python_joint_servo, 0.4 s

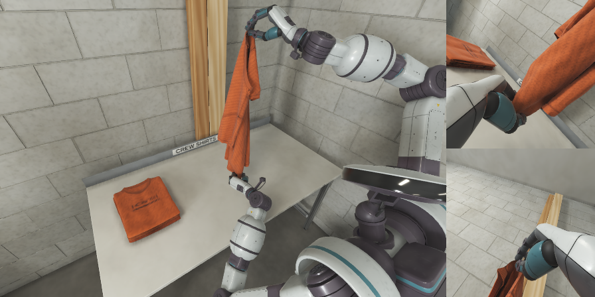R joints 1 146 70 97 39 -40 91, 766 5 887, 88 30 -37, 35 11 93, 0, tips 23 54 151, 31 70 154, 6 67 153. L joints 54 25 -40 128 -16 -72 126, 736 19 166, 71 -63 -31, -66 -75 0, 0, tips 23 -50 152, 29 -70 155, 5 -67 153. Torso joints 389. Base. Camera 86 571 1004, 66 -44 -61, -54 -84 2
right.servo_j([0.016, 2.556, 1.225, 1.686, 0.687, -0.691, 1.588])
right.gripper.move(0.000)
right.move_thumb(0.023, 0.054, 0.151)
right.move_index(0.031, 0.070, 0.154)
right.move_middle(0.006, 0.067, 0.153)
left.servo_j([0.943, 0.443, -0.695, 2.230, -0.285, -1.255, 2.202])
left.gripper.move(0.000)
left.move_thumb(0.023, -0.050, 0.152)
left.move_index(0.029, -0.070, 0.155)
left.move_middle(0.005, -0.067, 0.153)
torso.move(0.389)
base.move(0.000, 0.000, 0.000)

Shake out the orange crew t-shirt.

right.servo_j([0.016, 2.557, 1.225, 1.686, 0.686, -0.692, 1.589])
right.move_thumb(0.024, 0.070, 0.144)
right.move_index(0.029, 0.056, 0.149)
right.move_middle(0.007, 0.062, 0.151)
left.move_thumb(0.024, -0.070, 0.144)
left.move_index(0.029, -0.053, 0.148)
left.move_middle(0.006, -0.061, 0.150)
base.move(0.000, 0.001, 0.001)
